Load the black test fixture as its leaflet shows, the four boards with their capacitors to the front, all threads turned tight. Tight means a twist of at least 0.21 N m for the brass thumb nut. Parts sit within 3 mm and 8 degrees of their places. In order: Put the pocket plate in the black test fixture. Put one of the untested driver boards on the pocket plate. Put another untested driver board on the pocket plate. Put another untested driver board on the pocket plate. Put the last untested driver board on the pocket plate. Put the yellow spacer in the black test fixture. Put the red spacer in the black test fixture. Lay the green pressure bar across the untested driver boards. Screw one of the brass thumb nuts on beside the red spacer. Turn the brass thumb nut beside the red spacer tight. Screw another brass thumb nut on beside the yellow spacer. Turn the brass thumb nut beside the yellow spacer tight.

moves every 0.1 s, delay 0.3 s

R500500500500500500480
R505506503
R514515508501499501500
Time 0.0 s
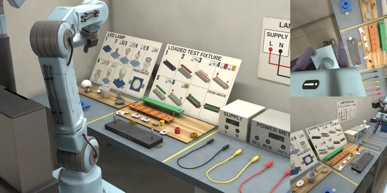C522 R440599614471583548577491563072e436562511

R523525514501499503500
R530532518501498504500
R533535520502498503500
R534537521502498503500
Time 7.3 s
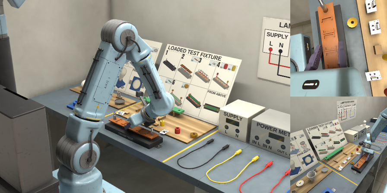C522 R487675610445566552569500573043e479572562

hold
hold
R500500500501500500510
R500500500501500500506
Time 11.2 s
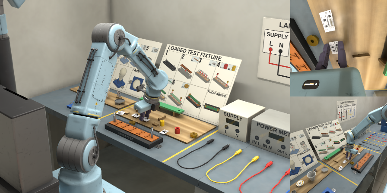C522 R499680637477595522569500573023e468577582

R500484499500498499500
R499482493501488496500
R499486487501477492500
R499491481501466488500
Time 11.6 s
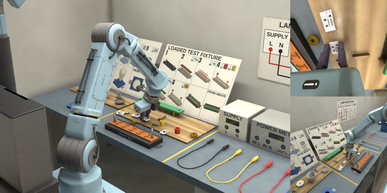C522 R499679636477595522569500573022e467577581

R499497478501459487500
R499500476500456487500
R499499476499456488500
R499499476498456489500
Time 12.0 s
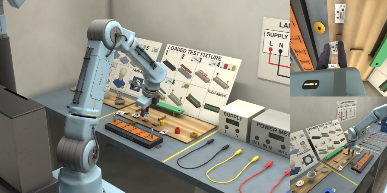C522 R498673632481597518548493587022e465573575

R499499476497455490500
R499499476496455491500
R499499477495456492500
R499499477494456493500
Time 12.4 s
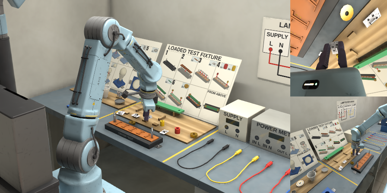C522 R498672621492599507473491596022e464569568

R499499475492454494500
R498499476491455496500
R499499476490455497500
R499498476489455498500
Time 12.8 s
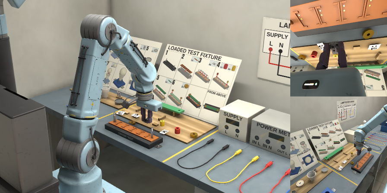C522 R498672610503600498418503557022e462567561

R499498476488456499500
R499499475487455500500
R499501477487458501500
R499505482488467501500
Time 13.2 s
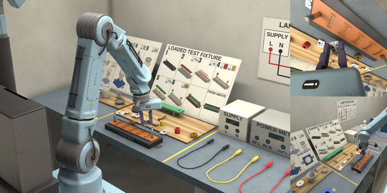C522 R498671600512599488401511492022e460565556

R499509487491478501500
R500509493495488501500
R500506499
R500504500
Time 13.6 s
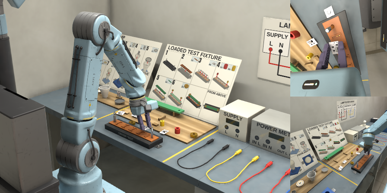C522 R498672590521596480424503435022e458563553

R500502500
hold
hold
R500502500
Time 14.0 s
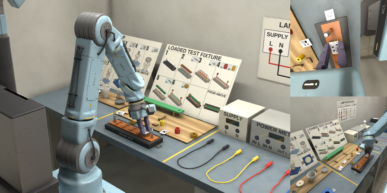C522 R498675588523595478431500427022e459564554

R500504500500499499500
R500504500
R500503500
hold
R500501500
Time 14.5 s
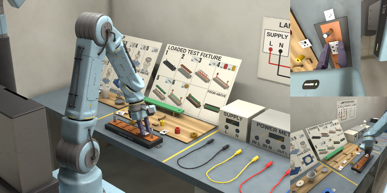C522 R498676588524595478432500427022e459564555

hold
hold
hold
R500500500500500500510
R500500500500500500506
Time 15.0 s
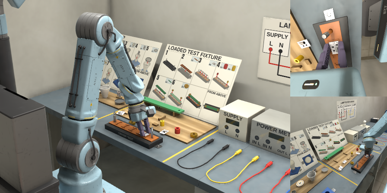C522 R498677588524595478432500427022e460564556

hold
hold
hold
hold
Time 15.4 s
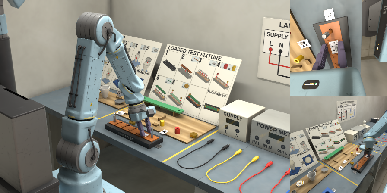C522 R498677588524595478432500427028e460564556

hold
R499497499
R499490499
R500485500501502500503
R504485505504509500500
R508489509507518499500
R513496514510528499500
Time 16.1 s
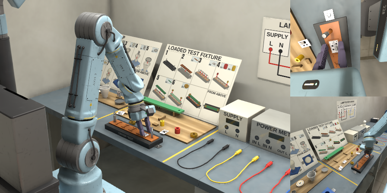C522 R497675588524595478432500427028e459564554

R515503517511534500500
R517506519512537501500
R516506519511537501500
R517505519510539501500
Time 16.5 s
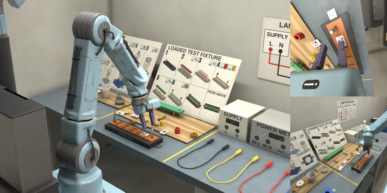C522 R500670592520596482415508447031e459564553

R517505519510538502500
R517505518509538503500
R516505517507535504500
R513504514506529504500
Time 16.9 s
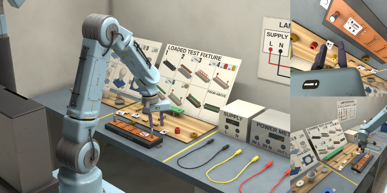C522 R508673600510599490401511503031e465566559

R509503510504521503500
R504503506502511502500e502504508
R501505502
R500504500
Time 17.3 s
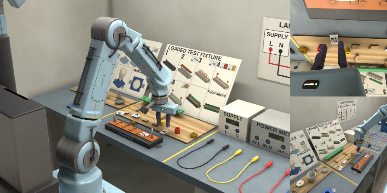C522 R514675607502600498415502553031e471570564

hold
hold
hold
R500507500
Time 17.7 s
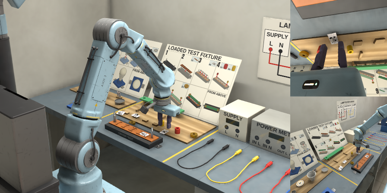C522 R515676609500600500421500561031e472571567

R500513500
R500514500
R500511499
R500507499
R501503500500500499485
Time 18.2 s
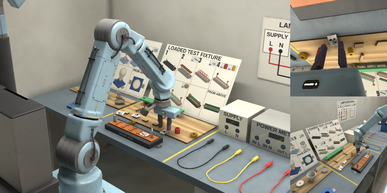C522 R515679609500600500421500561031e473572568

R501501500
R501501499
hold
hold
